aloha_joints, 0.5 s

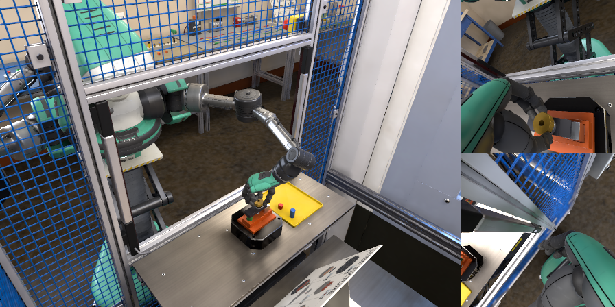R joints 107 58 -32 139 -58 109 -7, 281 -107 378, 19 79 -58, 35 -60 -72, 96, tips 15 -12 123, 21 106 124, 4 106 125, -13 107 122, -28 104 102. L joints 106 39 -99 56 130 -106 -118, 543 253 133, 0 -1 -100, 76 65 -1, 24, tips 15 -26 124, 24 -66 126, 6 -65 125, -10 -43 56, -22 -42 51. Torso joints 191. Base. Camera 1100 -258 821, -67 48 -56, 57 82 2
[1.858, 0.678, -1.730, 0.986, 2.261, -1.856, -2.060, 0.25, 0.015, -0.026, 0.124, 0.024, -0.066, 0.126, 0.006, -0.065, 0.125, -0.010, -0.043, 0.056, -0.022, -0.042, 0.051, 1.868, 1.005, -0.561, 2.425, -1.014, 1.898, -0.123, 1.00, 0.015, -0.012, 0.123, 0.021, 0.106, 0.124, 0.004, 0.106, 0.125, -0.013, 0.107, 0.122, -0.028, 0.104, 0.102, 0.191, 0.000, 0.000, 0.000]

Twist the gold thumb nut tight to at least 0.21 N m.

[1.861, 0.591, -1.757, 0.912, 2.200, -1.967, -2.268, 0.10, 0.016, -0.035, 0.122, 0.023, -0.058, 0.124, 0.006, -0.062, 0.124, -0.010, -0.042, 0.056, -0.021, -0.041, 0.051, 1.863, 1.008, -0.560, 2.427, -1.016, 1.895, -0.127, 1.00, 0.015, -0.012, 0.123, 0.021, 0.106, 0.124, 0.004, 0.106, 0.125, -0.013, 0.107, 0.122, -0.028, 0.104, 0.102, 0.192, 0.000, 0.000, 0.000]
